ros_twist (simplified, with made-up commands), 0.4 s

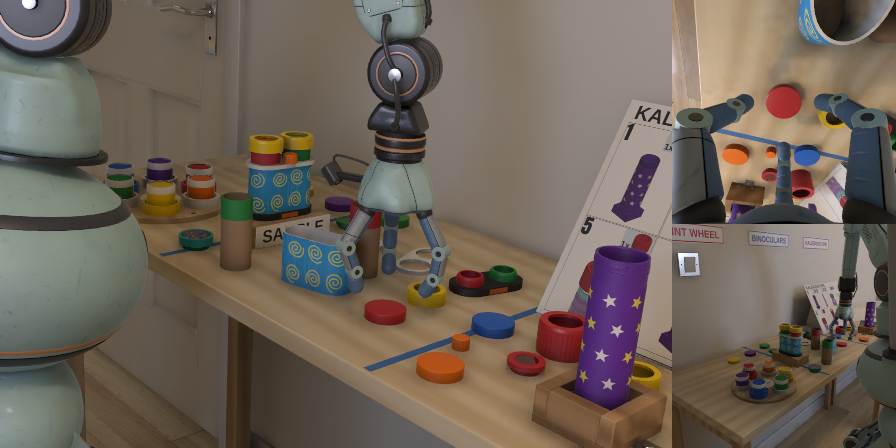R 261 -282 53, 0 0 -100, 97 -25 0, 77, tips 0 -46 146, 40 23 147, -40 23 146. Base. Camera -523 -990 451, 66 68 -30, 73 -68 6

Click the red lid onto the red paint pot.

twist: {linear: {x: 0.001, y: 0.000, z: -0.014}, angular: {x: 0.00, y: 0.00, z: 0.01}}
gripper: {position: 0.076}
thumb: {thumb_x: 0.000, thumb_y: 0.006, thumb_z: 0.000}
index: {index_x: -0.004, index_y: -0.004, index_z: 0.000}
middle: {middle_x: 0.005, middle_y: -0.004, middle_z: 0.000}
cmd_vel: {linear: {x: 0.000, y: 0.000}, angular: {z: 0.000}}
